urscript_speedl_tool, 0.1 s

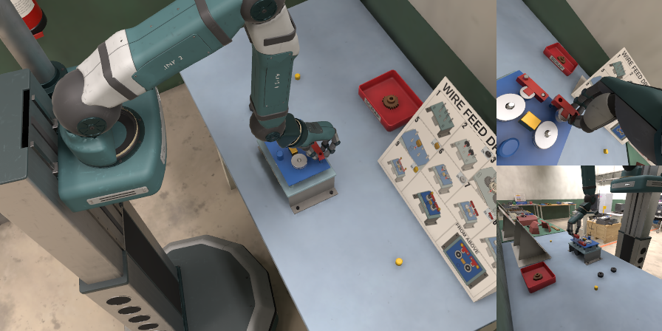R 37 1149 690, 6 100 -7, 92 -3 39, 10, tips 15 33 124, 25 57 125, 7 58 125. Base. Camera 2138, -10 86 50, 99 12 0

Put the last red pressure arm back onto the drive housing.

speedl(in_tool([0.005, 0.000, 0.058, 0.00, 0.00, 0.00]), a=5)
rq_move(255)
set_thumb([0.000, 0.000, 0.000])
set_index([0.000, 0.000, 0.000])
set_middle([0.000, 0.000, 0.000])
set_base([0.000, 0.000, 0.00])
